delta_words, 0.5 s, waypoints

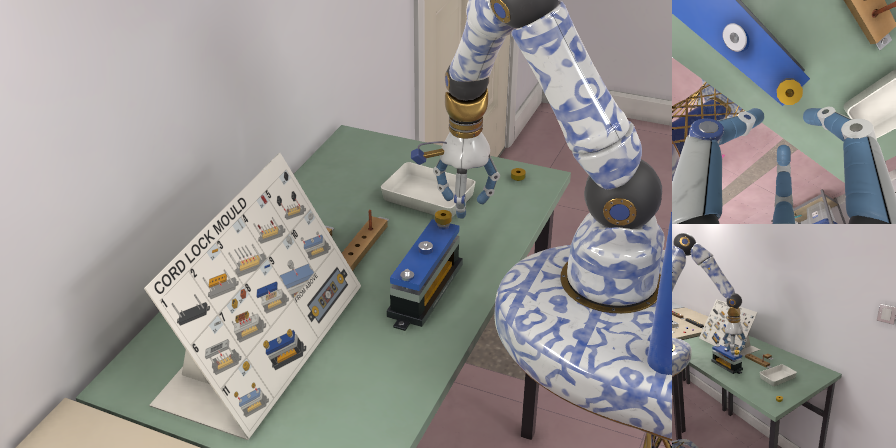R 182 1063 1574, 0 100 1, 24 -1 97, 52, tips 0 -34 147, 30 16 146, -30 17 147. Base. Camera 1209, -3 57 82, 100 5 0

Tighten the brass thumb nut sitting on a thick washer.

R left 22 up 1 near 2 ccw 63 open 1t500500499i500500500m501500500 B500500500
